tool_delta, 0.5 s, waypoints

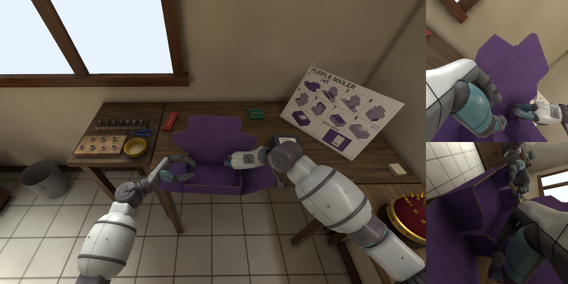R 113 666 479, -2 79 62, -100 0 -3, 8, tips 24 38 133, 26 79 135, 8 54 93. L -91 642 418, 100 6 -4, -5 16 -99, 27, tips 21 -34 153, 30 -82 154, 6 -82 154. Base. Head 0 49. Camera 728, 0 75 66, 100 0 0

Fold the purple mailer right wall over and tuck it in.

R508436411490528528501t500500500i500500500m500500500 L494502501500501500503t494503500i500500501m499500500 B500500500
